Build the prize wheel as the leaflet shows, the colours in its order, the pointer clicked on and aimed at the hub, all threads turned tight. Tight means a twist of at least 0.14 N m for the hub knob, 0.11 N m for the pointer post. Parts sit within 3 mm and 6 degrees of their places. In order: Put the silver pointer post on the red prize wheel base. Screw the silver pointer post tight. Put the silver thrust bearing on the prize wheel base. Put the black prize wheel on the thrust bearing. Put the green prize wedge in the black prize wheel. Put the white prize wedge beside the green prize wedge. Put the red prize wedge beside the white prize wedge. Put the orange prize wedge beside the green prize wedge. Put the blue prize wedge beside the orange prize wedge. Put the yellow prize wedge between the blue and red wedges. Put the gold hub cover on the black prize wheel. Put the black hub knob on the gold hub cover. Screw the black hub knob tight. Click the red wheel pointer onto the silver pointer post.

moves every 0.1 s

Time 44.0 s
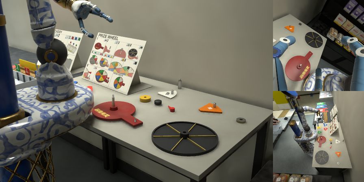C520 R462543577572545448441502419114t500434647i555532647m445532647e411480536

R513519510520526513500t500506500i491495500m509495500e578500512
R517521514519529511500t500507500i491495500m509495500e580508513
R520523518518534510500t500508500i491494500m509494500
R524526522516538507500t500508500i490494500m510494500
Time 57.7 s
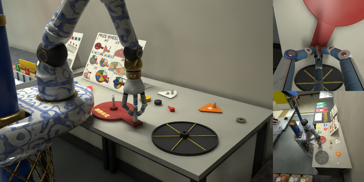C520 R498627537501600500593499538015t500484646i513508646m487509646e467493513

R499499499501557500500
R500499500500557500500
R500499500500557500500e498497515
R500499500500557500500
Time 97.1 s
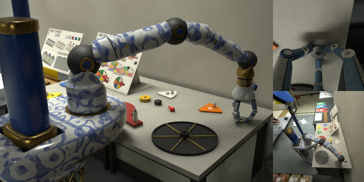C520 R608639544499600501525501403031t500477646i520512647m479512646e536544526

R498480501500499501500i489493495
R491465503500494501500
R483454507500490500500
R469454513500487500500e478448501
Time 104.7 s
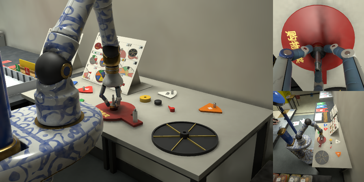C520 R472632569499600499600501507031t500476646i520511646m479511646e464500527

R500499500
hold
hold
hold
hold
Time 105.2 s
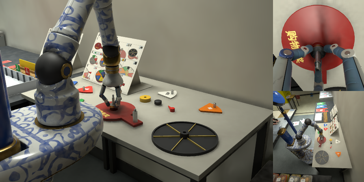C520 R472631569499600499600501507031t500476646i520511646m479511646e464500526

hold
R500500499t500506498i494495498m505496498
R500499499t500501500i499499500m501499500
R500498499t500499500i501500500m499500500
R500496500t500499500i501501500m499501500
R500491500t500498499i502501499m498501499
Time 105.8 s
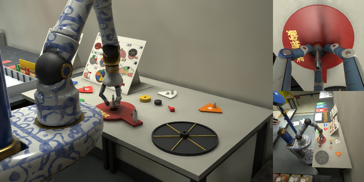C520 R472630568499600499600501507035t500474647i522512647m478512646e464500526

R500482500500501500500t500498499
R503467497500503500500t500493500i507504500m493504500
R509457492500505500500t500492500i508505500m493505500
R525467478500507500500m494504501
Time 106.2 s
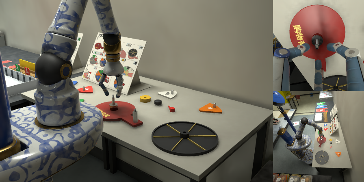C520 R475616566499600500600501502049t500467646i528516646m472516646e461493517

R540485465500509500500t500497500
R548496458499510500500
R548499457499510500500m499501500
R548500456499511500500
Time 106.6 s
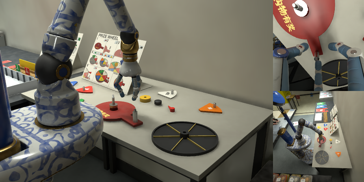C520 R493614551499600500599501489054t500465646i530517646m470517647e466489507

R548500456499511500500
R548500457499511500500
R548500457500512499500
R549500457500511499500
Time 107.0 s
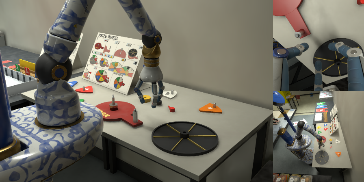C520 R517614530499600501595502470054t500465646i530517646m469517646e474490500

R548501457499510499500
R547505457499510499500e525510485
R546510459499510499500
R540522464500509499500
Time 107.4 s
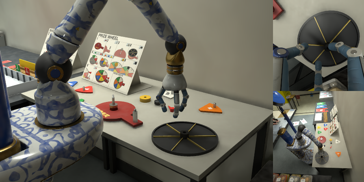C520 R537617513499600500590501456054t500465646i530517646m469517646e485494494

R532532471500507499500
R519530483499505499500
R508522493
R502512499500501499500
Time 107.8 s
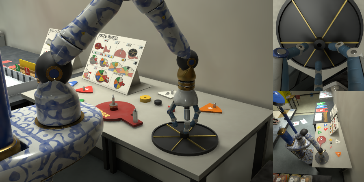C520 R545628507499600500587501451054t500465646i530517646m469517646e496503493

hold
R499500501
hold
hold
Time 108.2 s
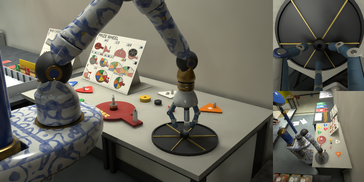C520 R544629507499600500587501451054t500465646i530517646m469517646e496503493

hold
R501503503t500501500i499500500m502499500
R502507506t500504499i494497499m506497499
R502510505501499500500t500501500i499500500m501500500
R500510502t500504499i495497499m505497499
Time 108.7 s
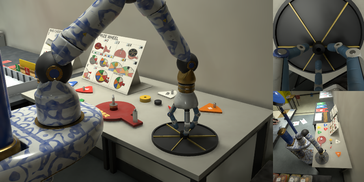C520 R545632509499600501587501451048t500467646i527516646m473516646e498505494

R500510500t500500501i501501501m499501501
R500510501
R500508500
R500505500t500499500
